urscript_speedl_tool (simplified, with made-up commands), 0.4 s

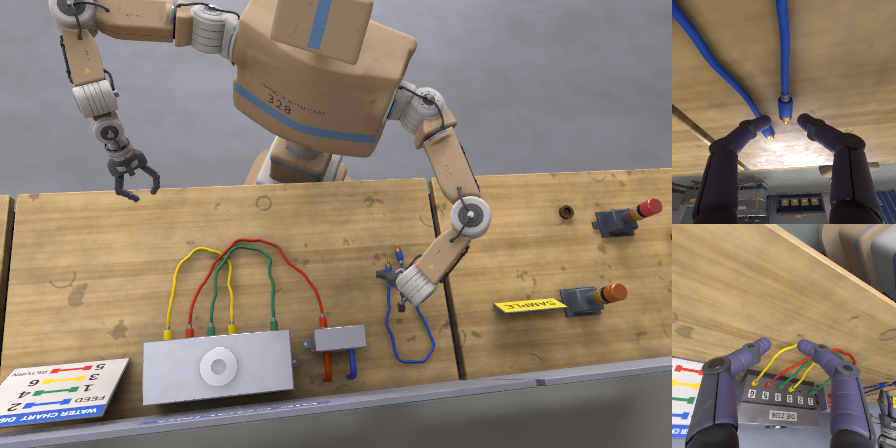R -340 1285 486, 20 91 -36, 87 0 49, 31, tips 0 -24 146, 0 23 146. L 368 1376 311, 0 93 38, -100 0 0, 30, tips 0 24 146, 0 -23 147. Base. Camera 1426, 14 94 31, 99 -14 0

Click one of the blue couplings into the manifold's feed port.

right: speedl(in_tool([0.000, 0.000, 0.000, 0.00, 0.00, 0.00]), a=5)
right: rq_move(193)
right: set_thumb([0.000, 0.000, 0.000])
right: set_index([0.000, 0.000, 0.000])
left: speedl(in_tool([0.014, 0.009, 0.072, 0.01, 0.00, 0.02]), a=5)
left: rq_move(197)
left: set_thumb([0.000, -0.003, -0.003])
left: set_index([0.000, 0.006, -0.003])
set_base([0.000, 0.000, 0.000])
